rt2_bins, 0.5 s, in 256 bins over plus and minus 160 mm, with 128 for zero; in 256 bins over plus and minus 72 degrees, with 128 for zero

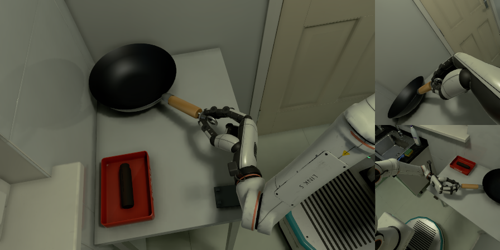R 599 -252 929, 46 -85 -26, -86 -50 8, 6, tips 21 52 176, 34 79 178, 9 80 177, -14 61 79, -31 59 72. Base. Camera 753 179 1611, -12 -53 -84, -94 33 -8

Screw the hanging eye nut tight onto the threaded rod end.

0 125 131 130 128 128 128 255 128 128 128 128 128 128 128 128 128 128 128 128 128 128 128 128 128 128
